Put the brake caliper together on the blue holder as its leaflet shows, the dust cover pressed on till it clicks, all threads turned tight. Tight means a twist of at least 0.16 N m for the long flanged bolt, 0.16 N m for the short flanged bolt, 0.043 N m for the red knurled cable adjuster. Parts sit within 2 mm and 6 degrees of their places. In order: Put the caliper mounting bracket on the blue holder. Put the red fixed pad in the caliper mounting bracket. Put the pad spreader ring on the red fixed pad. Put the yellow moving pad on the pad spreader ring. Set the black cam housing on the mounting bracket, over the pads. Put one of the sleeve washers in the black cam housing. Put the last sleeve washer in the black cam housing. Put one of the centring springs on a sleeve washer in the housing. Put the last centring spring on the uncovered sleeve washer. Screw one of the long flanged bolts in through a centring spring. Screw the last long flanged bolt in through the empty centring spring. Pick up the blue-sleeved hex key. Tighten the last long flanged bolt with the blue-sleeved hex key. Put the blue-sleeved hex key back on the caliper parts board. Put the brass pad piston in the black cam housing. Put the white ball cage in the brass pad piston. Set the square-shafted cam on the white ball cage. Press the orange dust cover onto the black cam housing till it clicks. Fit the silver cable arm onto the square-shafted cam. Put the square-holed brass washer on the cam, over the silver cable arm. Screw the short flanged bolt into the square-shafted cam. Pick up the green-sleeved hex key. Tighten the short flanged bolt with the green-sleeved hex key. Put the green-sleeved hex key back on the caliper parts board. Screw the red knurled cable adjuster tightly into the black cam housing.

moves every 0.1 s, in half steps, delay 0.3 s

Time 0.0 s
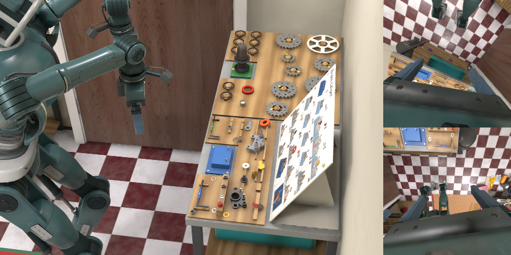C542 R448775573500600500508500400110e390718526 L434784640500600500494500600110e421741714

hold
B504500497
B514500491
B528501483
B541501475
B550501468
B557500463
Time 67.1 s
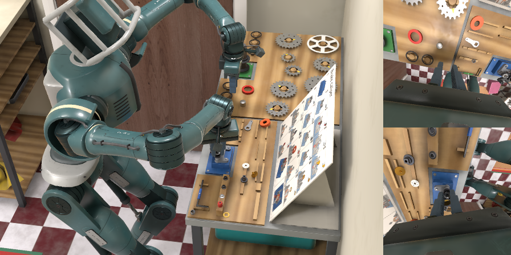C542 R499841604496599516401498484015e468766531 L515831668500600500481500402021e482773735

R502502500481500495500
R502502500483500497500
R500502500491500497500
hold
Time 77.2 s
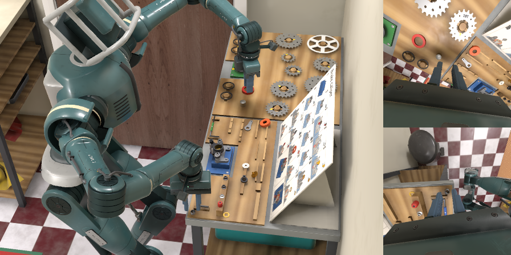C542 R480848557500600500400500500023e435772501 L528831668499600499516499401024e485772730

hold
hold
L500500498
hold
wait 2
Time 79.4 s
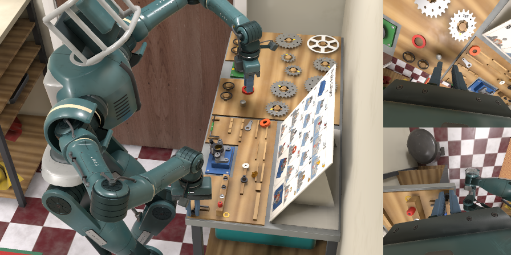C542 R481854557501600500400501500012e436776501 L528831668499600499515499401024e485771730

R510422523502498502500
R520418545506496501500
R532444578511492502500
R543476604514488501500e580474553
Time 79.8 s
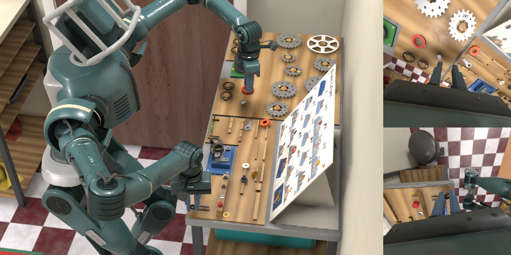C542 R481847557500600500400500500012e434773500 L528831668499600499515499401024e485771730

R549494613516488501500e586484562
R549496615518488501500e581496565
R549498615518488501500e577504570
R546502610516490499500
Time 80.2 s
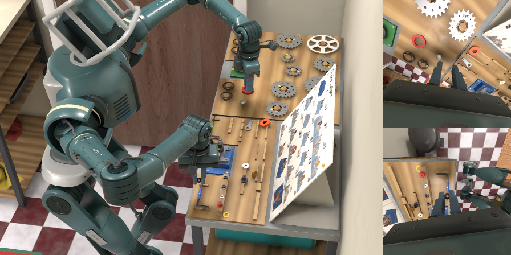C542 R487834572499600506400499494012e445767508 L528831668499600499515500401024e485771730

R532520580512492498500
R518536544508496499500
R509528515
hold
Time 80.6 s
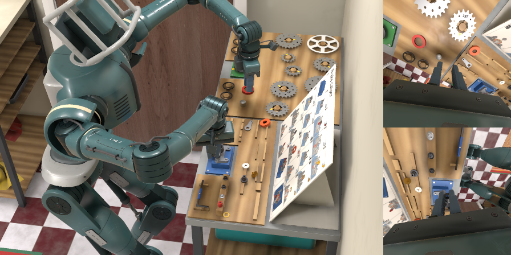C542 R497834597496598518401499485012e462767523 L528831668499600499515500401024e485771730

R500502500
hold
hold
hold
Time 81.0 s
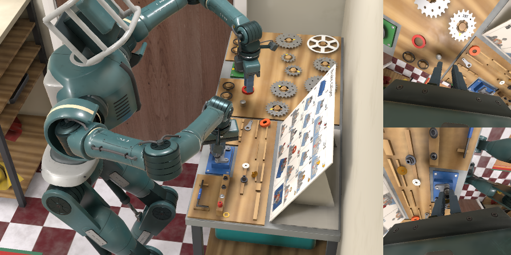C542 R499839603496598521401500483012e466770526 L528831668499600499515500401024e485772730

R500504500502500502500
R500508500504502501500
R502508500
R500506500
R500504500
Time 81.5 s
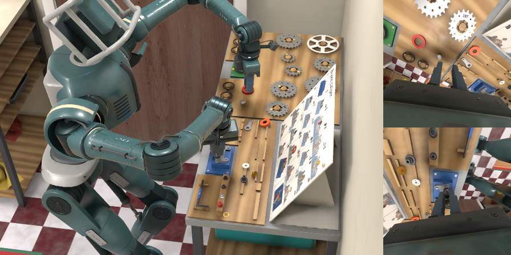C542 R499839603496597522401500483012e466771526 L528831668499600499515499401024e485772730

R498504500
R498502502
R501502504
R501502504
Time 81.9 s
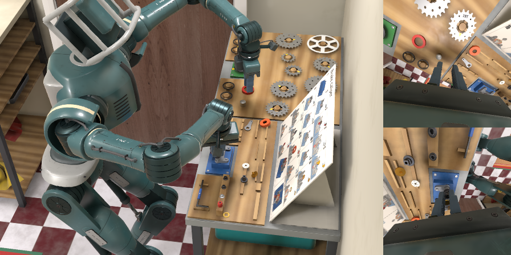C542 R499841603496597523401500484012e466772526 L528831668499600499515499401024e485772730

R499502504498500500500
R498500502491500497500
R500500500483500497500
R502502498479500498500
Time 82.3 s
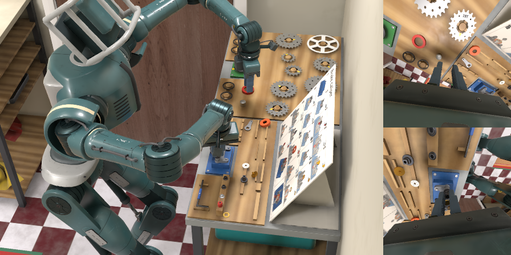C542 R499841604496597523401500484012e467772526 L528831668499600499515499401024e485772730

R502502498479500498500
R500502498481500495500
R502502500483500495500
R502500500
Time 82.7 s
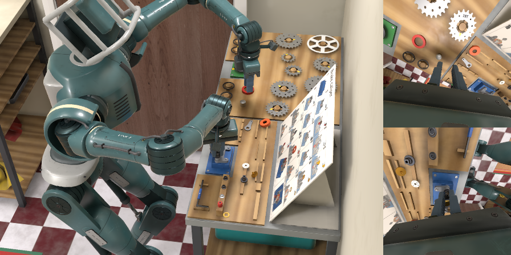C542 R499841604498599513401500484012e469769531 L528831668499600499515500401024e485772730

hold
R500500498
hold
hold
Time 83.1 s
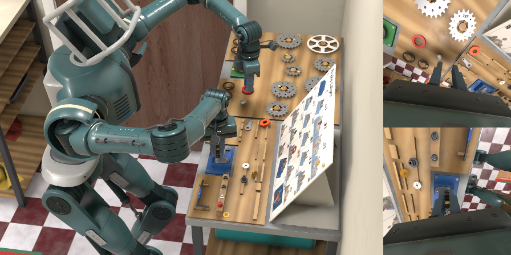C542 R499842604500600501401500484012e471766536 L528831668499600499515499401024e485772730

hold
R498500500
hold
hold
hold
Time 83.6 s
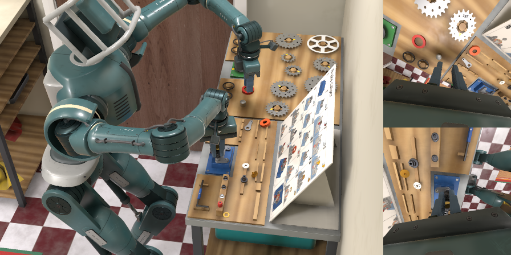C542 R499842604500600501401501484012e471766536 L528831668499600499515499401024e485772730

R500504500
R500508500498500500512
hold
hold
hold
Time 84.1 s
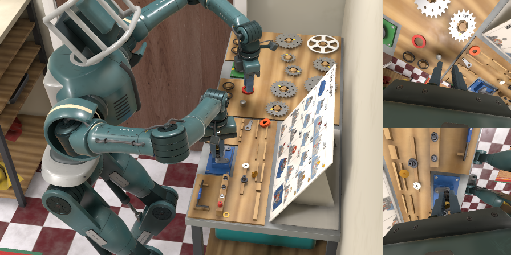C542 R499842604500600501401500484012e471766536 L528831668499600499515499401024e485772730

hold
R500494500
R500486500
R500468500e491480497
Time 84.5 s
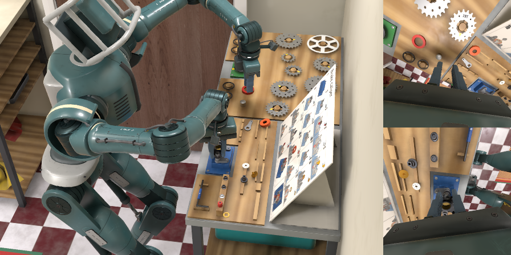C542 R499843604500600501401500484024e471766537 L528831668499600499515500401024e485772730

R501456494500494500495e486474492
R510464464500470500500e479486471
R518482432500446500500
R522506417498438500500
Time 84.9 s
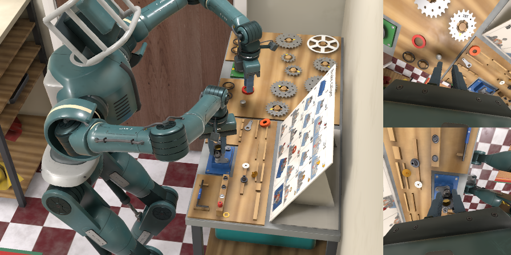C542 R499838603500600501401500483024e471764536 L528831668499600499515500401024e485772730

R519524422498438500500
R513536449498458500500
R506538477498482500500
R501526494498494500500
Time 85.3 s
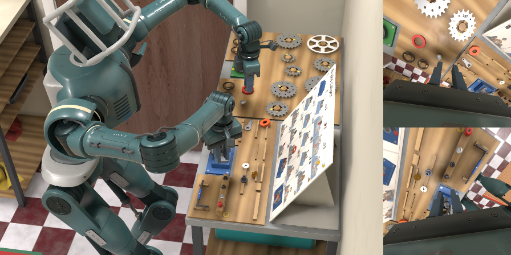C542 R503836589500600500415500447019e465764528 L528831668499600499515499401024e485772730

hold
hold
hold
R502512500
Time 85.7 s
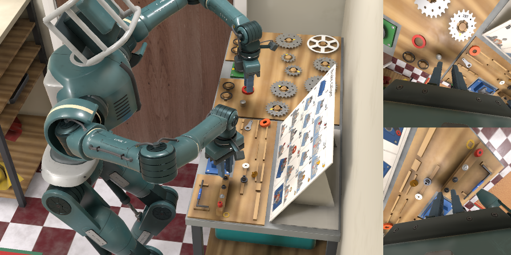C542 R504842584500600499424499435019e464769524 L528831668499600499515499401024e485772730

R502524502502500498500
R500524502
R500516500500500500500
R500510500
R500506500500500500481
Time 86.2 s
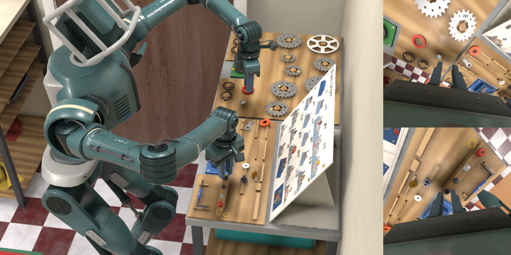C542 R505845584500600499424500435019e464771524 L528831668499600499515499401024e485772730

hold
hold
hold
hold
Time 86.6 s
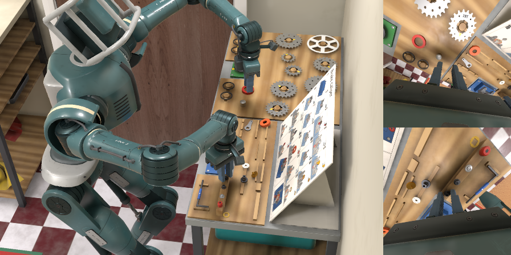C542 R505847584501600500424500435014e465772524 L528831668499600499515499401024e485772730

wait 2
R500496500
R500490500
R500482500
R500478500
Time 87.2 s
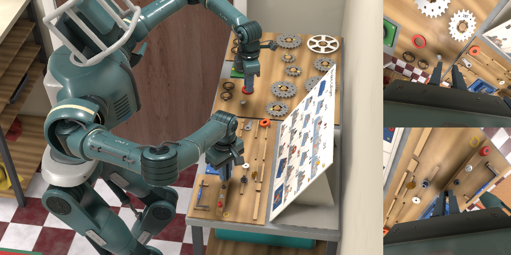C542 R505847584501600500424500435009e465772524 L528831668499600499515499401024e485772730

R500476500
R500472500
R501456504500494500500e494474503
R500444510500484500500
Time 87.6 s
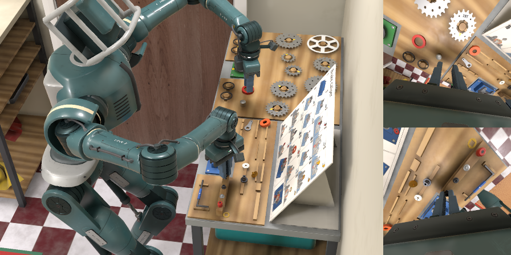C542 R505843584501600500424500435009e464771523 L528831668499600499515499401024e485772730

R499446529500460500500
R498458547500434502500
R496478556500420502500
R496494556500418500500
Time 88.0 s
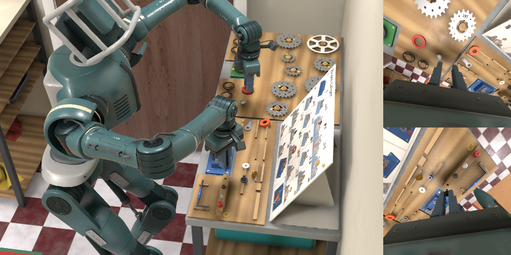C542 R505833586501600500430500428009e463766524 L528831668499600499515499401024e485771730

R495500554500418500500e525502538
R495500554500418500500
R496500556500418500500
R496500556500420500500
